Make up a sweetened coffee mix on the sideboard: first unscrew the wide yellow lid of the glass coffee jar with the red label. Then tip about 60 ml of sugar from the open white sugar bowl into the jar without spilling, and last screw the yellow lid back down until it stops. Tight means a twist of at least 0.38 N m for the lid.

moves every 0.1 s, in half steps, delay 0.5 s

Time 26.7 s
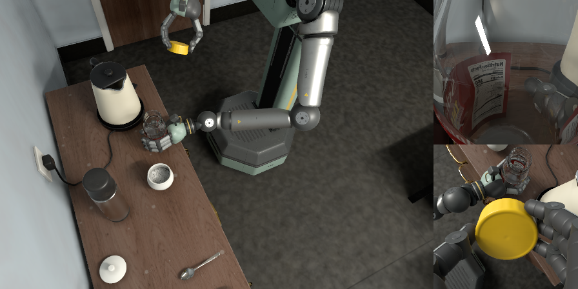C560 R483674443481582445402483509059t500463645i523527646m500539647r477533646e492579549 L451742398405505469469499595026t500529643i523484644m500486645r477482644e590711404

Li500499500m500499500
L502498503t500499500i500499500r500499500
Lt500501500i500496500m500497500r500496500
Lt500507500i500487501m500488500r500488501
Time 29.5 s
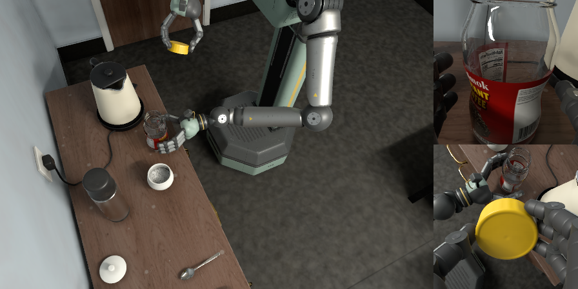C560 R483674443481582445402483509059t500463645i523527646m500539647r477533647e492579549 L463740402405505469469500595105t500563645i523439647m500440647r477439647e599709403

L526478436510502469500t500501500i500499500m500499500r500499500
L516478424511502466500r500499500
L503480420511502466500t500501500i500499500m500499500r500499500
L491480416511502466500m500499500r500499500
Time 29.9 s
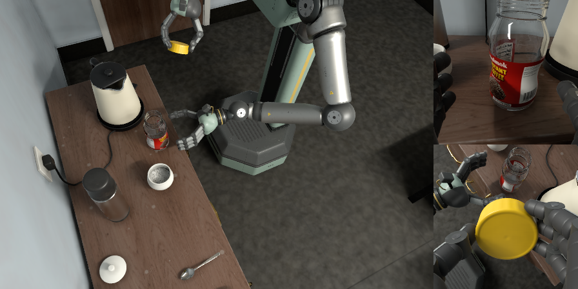C560 R483674443481582445402483509059t500463645i523527646m500539647r477533647e492579549 L480736404406511469469500595110t500565645i523437647m500437647r477437647e612698396

L479482420509500467500e483480490
L479486437506500474500e481528501
L482492456506500481500e480550506
L485496464506500484500e472546505
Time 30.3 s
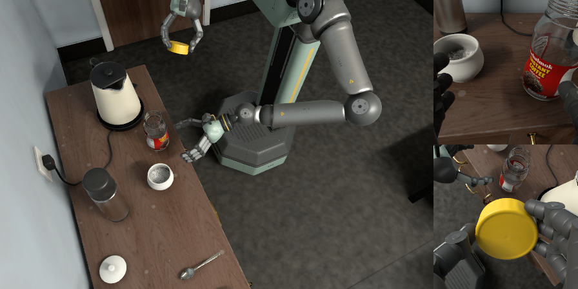C560 R483674443481582445402483509059t500463645i523527646m500539647r477533647e492579549 L486732388411537473471500596112t500566645i523436647m500436647r477436647e618674386

L486492469504502488500e466538504
L489494476502502489500e468530503
L493496486502500492500
hold
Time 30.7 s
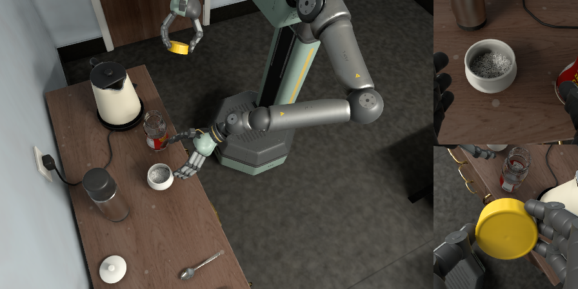C560 R483674443481582445402483509059t500463645i523527646m500539647r477533647e492579549 L482729373420555476472501596114t500567645i523435647m500435647r477435647e615668384

hold
hold
L498504501t500498500i500501500r500501500
L493516500t500497501m500501500
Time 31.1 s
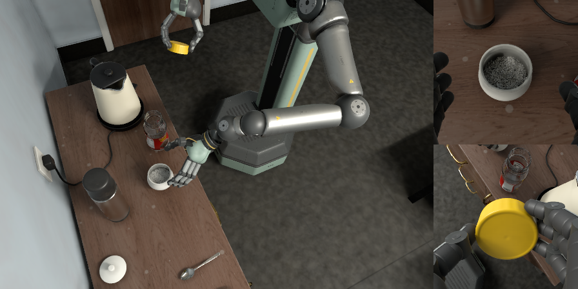C560 R483674443481582445402483509059t500463645i523527646m500539647r477533647e492579549 L479729365426564479473501596114t500567645i523435647m500435647r477435647e610676385

L486530500t500492502i500504501m500503501r500504501
L478538500t500497500i500502500m500502500r500502500
L477544499t500497500i500504500m500504500r500504500
L477546499
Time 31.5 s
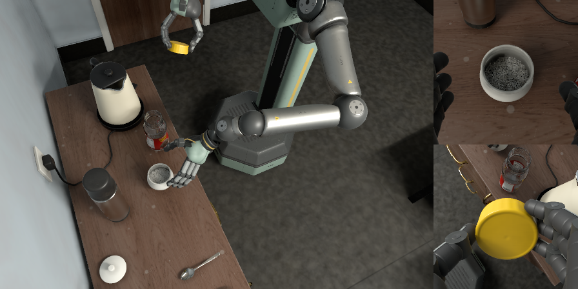C560 R483674443481582445402483509059t500463645i523527646m500539647r477533647e492579549 L479729365426564479473501596114t500567645i523435647m500435647r477435647e609677385

L482538498i500501500m500499500r500501500
L487526499t500493501i500503500m500503500r500503500
L493514500t500500499i500502500m500502500r500502500
L496508501t500498500i500504500m500504500r500504500
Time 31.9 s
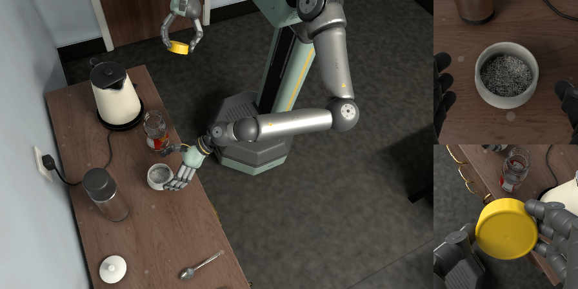C560 R483674443481582445402483509059t500463645i523527646m500539647r477533647e492579549 L475736364426564479473501596107t500562646i523438647m500437647r477438647e605682386

Lt500499499i500504500m500504500r500504500
Lt500498500i500504500r500504500
Lt500497500i500504500m500504500r500504500
L501498502t500497500i500504500m500504500r500504500
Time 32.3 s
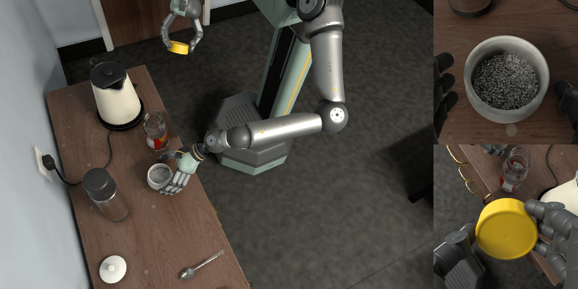C560 R483674443481582445402483509059t500463645i523527646m500539647r477533647e492579549 L471744363426564479473500596102t500559646i523441647m500440647r477441647e600688388

Li500504500m500504500r500504500
Lt500497500i500504500m500504500r500504500
Lt500497500i500504500m500504500r500504500
Lt500496500i500505500m500504500r500505500
Lt500496500i500505500m500504500r500505500
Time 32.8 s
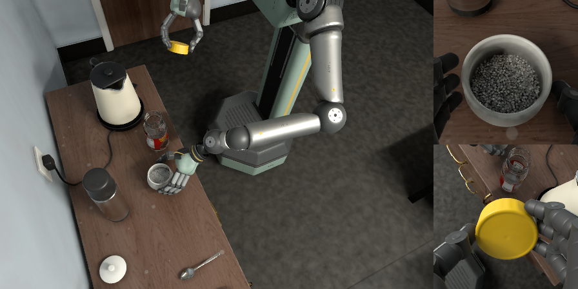C560 R483674443481582445402483509059t500463645i523527646m500539647r477533647e492579549 L470745363426564479473501596096t500558645i523445647m500444647r477445647e600689389

Lt500496500i500505500m500504500r500505500
Lt500501500i500505500m500499500r500505500
Li500505500r500505500
Li500505500r500505500
Li500499500r500505500
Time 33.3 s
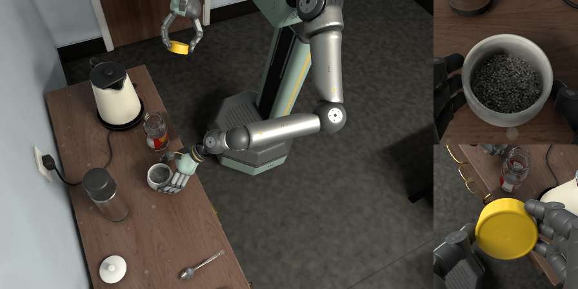C560 R483674443481582445402483509059t500463645i523527646m500539647r477533647e492579549 L470745363426564479473501596087t500554645i523450647m500449647r477451647e599690389

Lt500496500i500501500r500501500
Lt500485500i500505500m500505500r500504500
Lt500475498i500511499m500510500r500509499
Lt500471497i500514499m500513500r500513499
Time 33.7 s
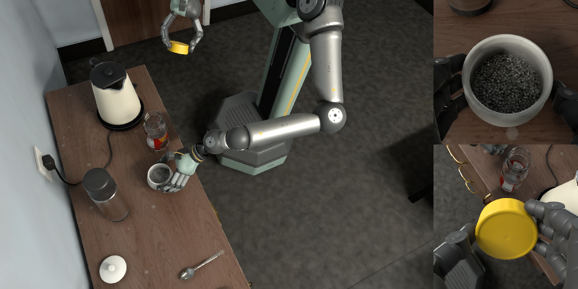C560 R483674443481582445402483509059t500463645i523527646m500539647r477533647e492579549 L470745363426564479473501596086t500553645i523455647m500450647r477456647e599689389

L502496503t500474497i500515498r500514498
L501486504t500473497i500517498m500515499r500516498
L502472506
L501450509i500516498
L505434514497502499500e501472487
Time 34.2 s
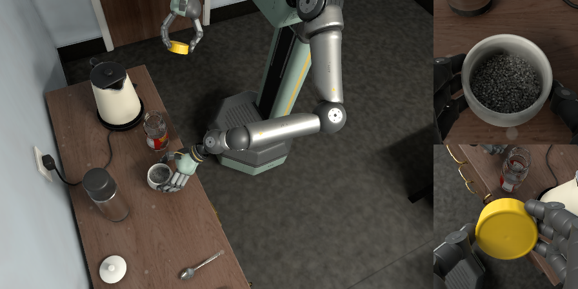C560 R483674443481582445402483509059t500463645i523527646m500539647r477533647e492579549 L470745363426564479473500596082t500550645i523456647m500451647r477458647e599690389

L507426517494508495500e499466484
L507430522490512490500e491468484
L506440527487518487500
L506450530484522484500
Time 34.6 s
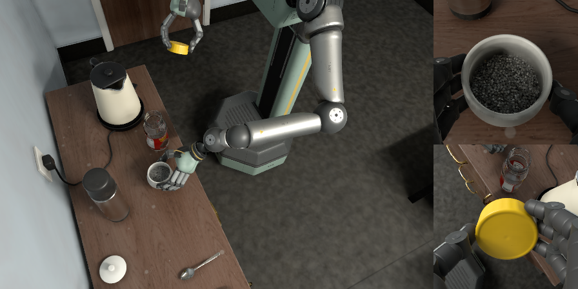C560 R483674443481582445402483509059t500463645i523527646m500539647r477533647e492579549 L470742364427564479473501596081t500550645i523457647m500451647r477459647e600689388

L509454530482522481500
L509454530482522481500
L510456532482524481500
L510456532482524481500
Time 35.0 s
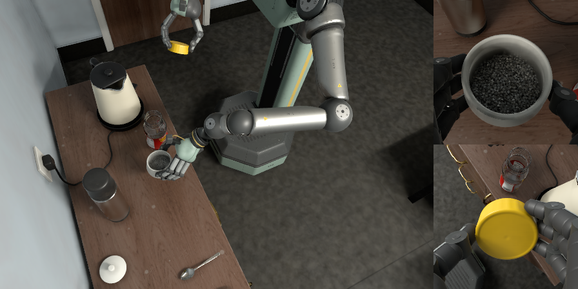C560 R483674443481582445402483509059t500463645i523527646m500539647r477533647e492579549 L472727367428567480479507598081t500550645i523457647m500452647r477459647e600682385

L509458530482524481500
L506458530481524484500e461472493
L501464523481524484500e463464492
L495468518481526486500e464464493
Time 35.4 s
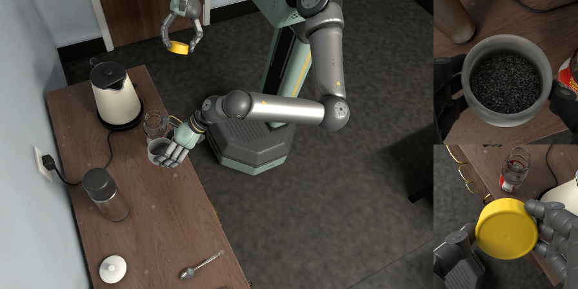C560 R483674443481582445402483509059t500463645i523527646m500539647r477533647e492579549 L473718373435574482499523597081t500550645i523457647m500452647r477459647e595677383

Ri500488498r500485497 L487474513482528488500e468470495
L482480510482528491500e472476498
L477482506480528492500e476476497
L478486503481528494500e479474497
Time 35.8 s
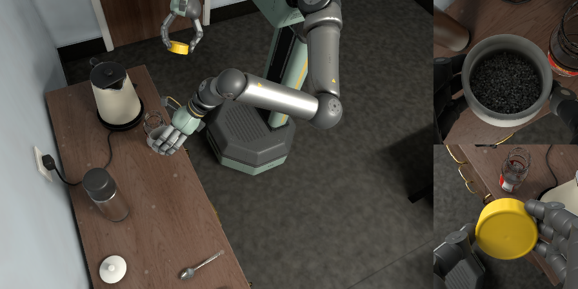C560 R483674443481582445402483509059t500463645i523527646m500539647r477533647e492579549 L475711379441579482518534592081t500550645i523457647m500452647r477459647e588672381

L477484506481528494500e477474499
L478486507479528495500e480476499
L480484509479528497500e487478499
L482484512479528497500e492488498
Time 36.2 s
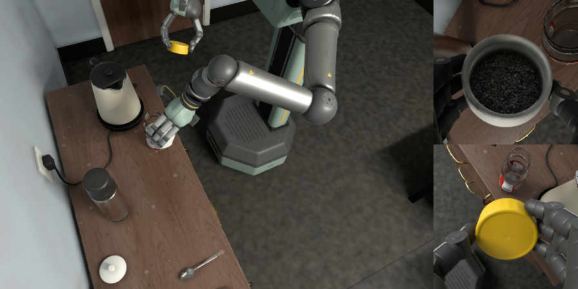C560 R483674443481582445402483509059t500463645i523528647m500539647r477533647e492579549 L472705381445581482540544580081t500550645i523457647m500452647r477459647e582666380

L483486514478528500500e491496501
L484488516478528500500e489498502
L485488517477526501500
L486490519475526503500
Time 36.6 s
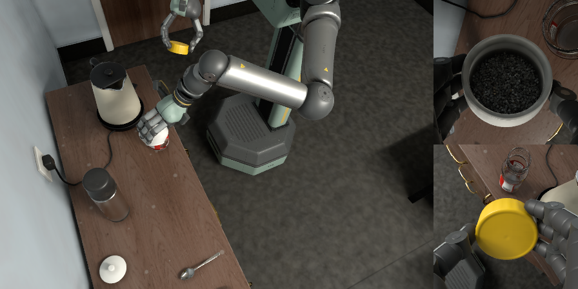C560 R483674443481582445402483509059t500463645i523528647m500539647r477533647e492579549 L466703382445581482559554559081t500550645i523457647m500452647r477459647e577660380

L490492521476526504500
L495494521475524505500
L496496519477522506500
L497496517482518505500t500472496r500515498
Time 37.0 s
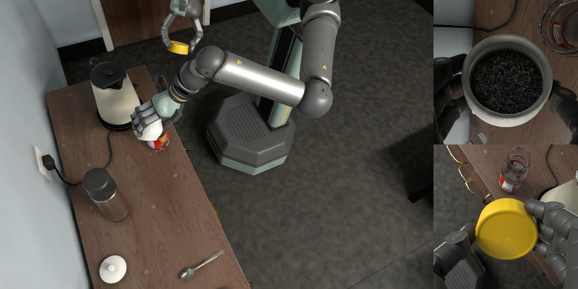C560 R483674443481582445402483509059t500463645i523528647m500539647r477533647e492579549 L463701384441579481569561539081t500550645i523457647m500452647r477459647e576658380

L497494514486512505500
L500494510489508502500
hold
hold
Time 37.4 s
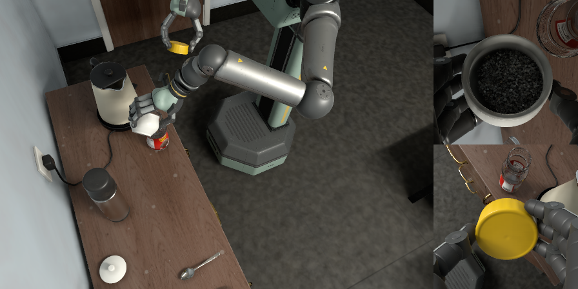C560 R483674443481582445402483509059t500463645i523528647m500539647r477533647e492579549 L460700388435572478572568510081t500550645i523457647m500452647r477459647e577658380

hold
hold
hold
hold
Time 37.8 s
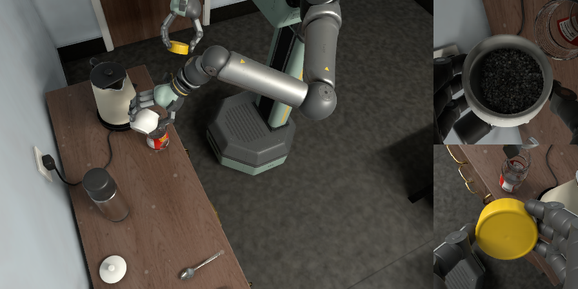C560 R483674443481582445402483509059t500463645i523528647m500539647r477533647e492579549 L459700390431569478571570498081t500550645i523457646m500452647r477459647e579659380

hold
hold
hold
hold
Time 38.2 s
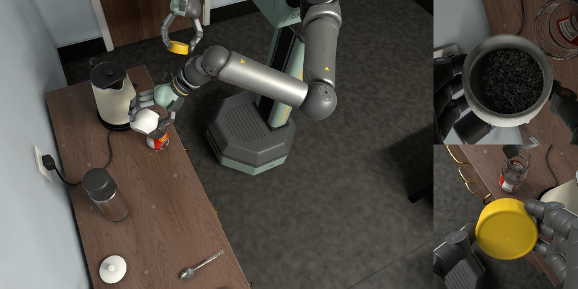C560 R483674443481582445402483509059t500463645i523528647m500539647r477533647e492579549 L459700390431569478571570497081t500550645i523457646m500452647r477459647e579659379

hold
hold
L501494504497502502500
L502492506492504503500
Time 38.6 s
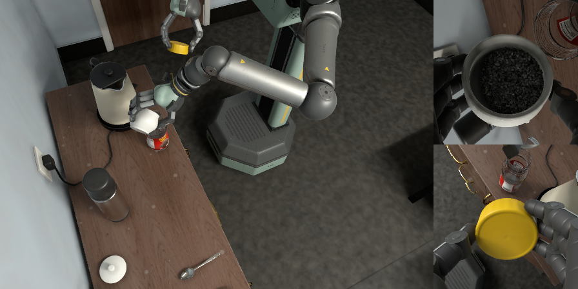C560 R483674443481582445402483509059t500463645i523528647m500539647r477533647e492579549 L459700390431569478571570498081t500550645i523457646m500452647r477459647e579659379

L503492508491506504500
L501492509487510506500
L501492512483512507500
L501492512481512508500
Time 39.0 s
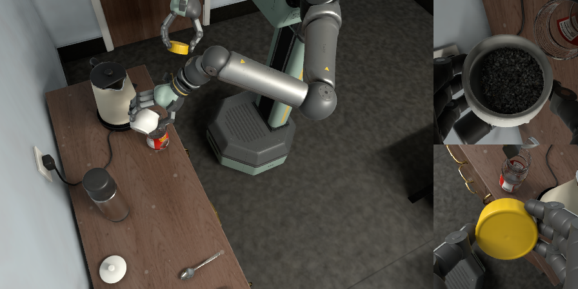C560 R483674443481582445402483509059t500463645i523528647m500539647r477533647e492579549 L459699390431569478571570497081t500550645i523457646m500452647r477459647e579659379

L502494513482510510500
L503498512484510509500
L502498511486508507500
L501498509487506506500
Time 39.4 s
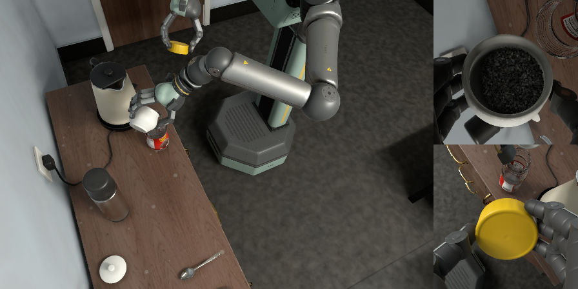C560 R483674443481582445402483509059t500463645i523528647m500539647r477533647e492579549 L459699391427564476568572487081t500550645i523457646m500452647r477459647e581660379

L503498508489504505500
L505498507492504506500
L505498507492504506500
L502496506492504506500
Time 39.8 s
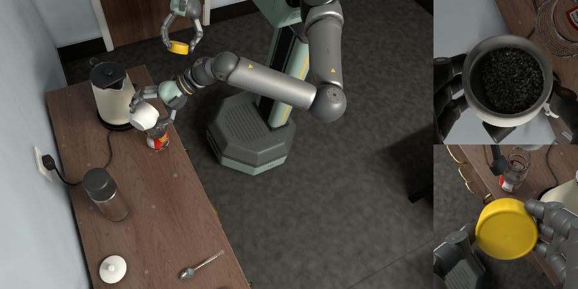C560 R483674443481582445402483509059t500463645i523528647m500539647r477533647e492579549 L459698393421556475562574473081t500550645i523457646m500452647r477459647e586661379

L502498506493504505500
L502498506492502503500
L502496506492502503500
L503496508493504505500
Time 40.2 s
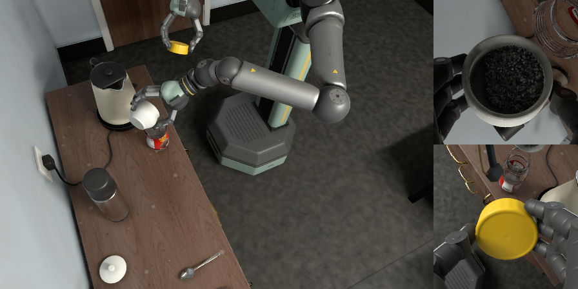C560 R483674443481582445402483509059t500463645i523528647m500539647r477533647e492579549 L459698394419552474558574466081t500550645i523457646m500452647r477459647e589662379

L503498505492502506500
L503498505492502506500
L503496505493502505500
L503496505493502505500
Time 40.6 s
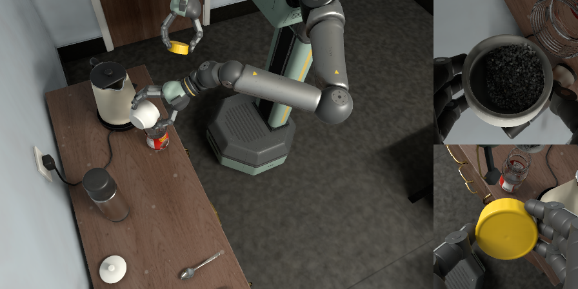C560 R483674443481582445402483509059t500463645i523528647m500539647r477533647e492579549 L459699395416547473555574460081t500550645i523457646m500452647r477459647e591663379

L503496508493502505500
L503496508493502505500
L502496506493504505500
Ri500487497 L503498505492504506500
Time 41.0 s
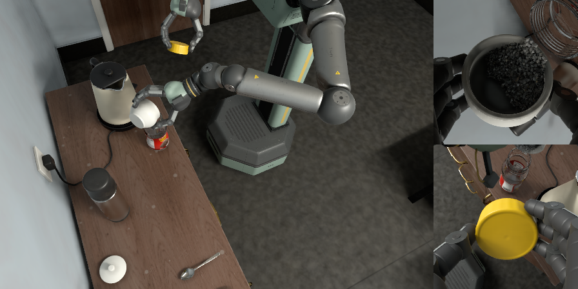C560 R483674443481582445402483509059t500463645i523528647m500539647r477533647e492579549 L460699395414543472551573455081t500550645i523457646m500452647r477459647e593664379

L503498505492502506500
L502496506493502505500
L502496506493502505500
L502498506493502505500
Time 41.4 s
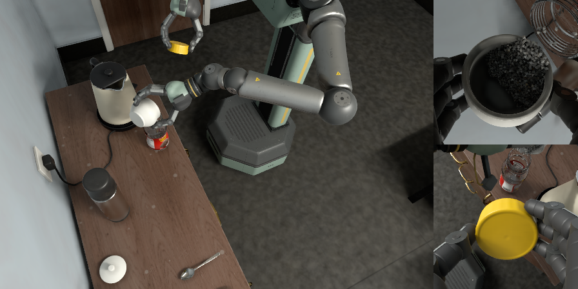C560 R483674443481582445402483509059t500463645i523528647m500539647r477533647e492579549 L460698396412539471548573451081t500550645i523457646m500452647r477459647e594664380

L505496507493502505500
L505494507492502506500
L503496505492500506500
L502498506493500505500
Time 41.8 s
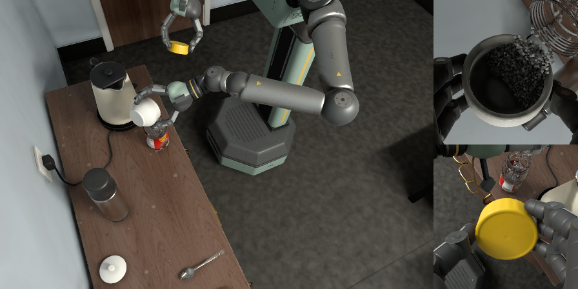C560 R483674443481582445402483509059t500463645i523527647m500539647r477533647e492579549 L460698397411534471545572446081t500550645i523457646m500452647r477459647e596665380

L502496506493502505500
L503496508493502505500
L505498507493502505500
L503498505493502505500
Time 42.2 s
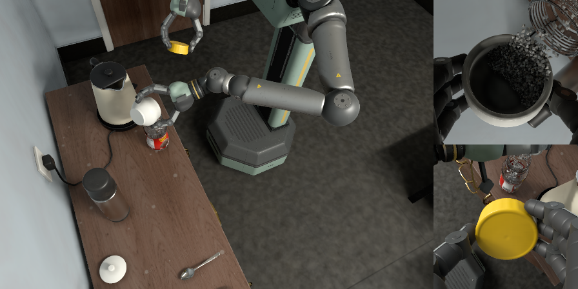C560 R483674443481582445402483509059t500463645i523527647m500539647r477533647e492579549 L460698397409530471542570442081t500550645i523457646m500452647r477459647e597666380

L503496505493500505500
L503496505493500505500
hold
hold
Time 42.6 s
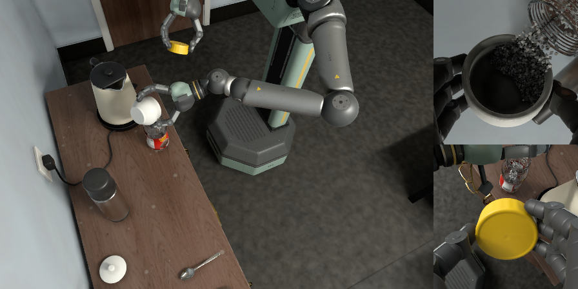C560 R483674443481582445402483509059t500463645i523527647m500539647r477533647e492579549 L461698398408526470539569439081t500550645i523457646m500452647r477459647e597668380

L501496504499500503500
hold
hold
hold
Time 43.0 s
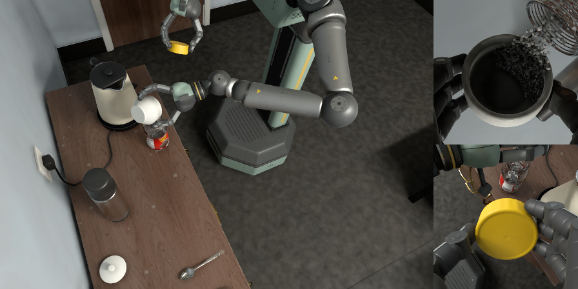C560 R483674443481582445402483509059t500463645i523527647m500539647r477533647e492579549 L461698398407522470537567436081t500550645i523457646m500452647r477459647e597669381

hold
hold
hold
hold
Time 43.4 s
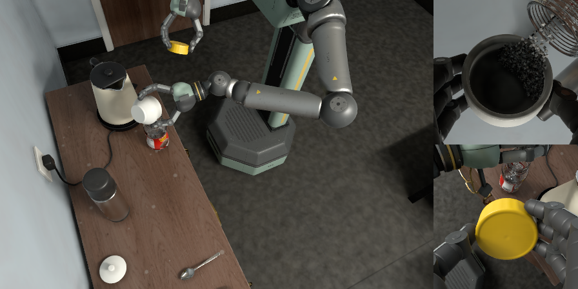C560 R483674443481582445402483509059t500463645i523527647m500539647r477533647e492579549 L461698398407521470536567435081t500550645i523457646m500452647r477459647e597670381

hold
hold
hold
hold
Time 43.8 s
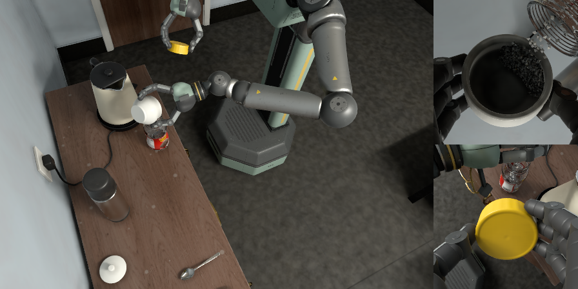C560 R483674443481582445402483509059t500463645i523527647m500539647r477533647e492579549 L461698398407521470536568436081t500550645i523457646m500452647r477459647e597670381

hold
L500496500505500497500
L498496497513498491500
L494496495525494483500
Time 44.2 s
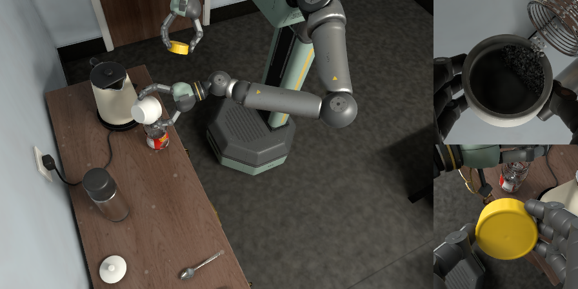C560 R483674443481582445402483509059t500463645i523527647m500539647r477533647e492579549 L461698398407521470536568436081t500550645i523457646m500452647r477459647e597670381

L493496490533490477500e473464492
L494494487539486476500e459456489
L496494483544484475500e449460493
L498494479546478476500e445468494
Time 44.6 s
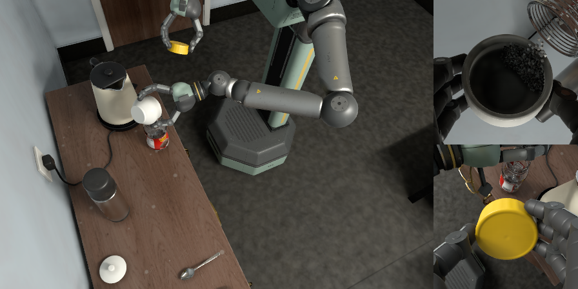C560 R483674443481582445402483509059t500463645i523527647m500539647r477533647e492579549 L461698398407523470537569438081t500550645i523457646m500452647r477459647e597669381

L501494477549474476500e441478502
L505494475550468478500e442480503
L509498474548464482500
L514500474547460487500
